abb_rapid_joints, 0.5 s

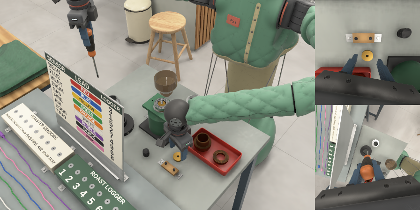R joints 118 49 -92 94 109 -107 -67, 768 -305 403, 0 1 -100, -91 -41 -1, 29. L joints 106 28 -114 100 -79 72 44, 779 43 43, 0 0 -100, -39 -92 0, 57. Torso joints 513. Camera 1343 394 989, -55 -42 -72, -56 83 -5
T_ROB_R: MoveAbsJ [117.7,49.4,-92.2,94.1,109.5,-106.5,-66.8], vmax, fine, tool0;
T_ROB_R: g_MoveTo 28.7;
T_ROB_L: MoveAbsJ [106.1,28.4,-113.9,99.9,-78.7,71.7,43.7], vmax, fine, tool0;
T_ROB_L: g_MoveTo 57.5;
Set_torso [513.4];

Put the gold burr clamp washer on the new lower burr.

T_ROB_R: MoveAbsJ [117.8,49.4,-92.1,94.1,109.5,-106.5,-66.8], vmax, fine, tool0;
T_ROB_R: g_MoveTo 23.4;
T_ROB_L: MoveAbsJ [104.3,28.2,-114.7,99.7,-80.5,70.2,44.2], vmax, fine, tool0;
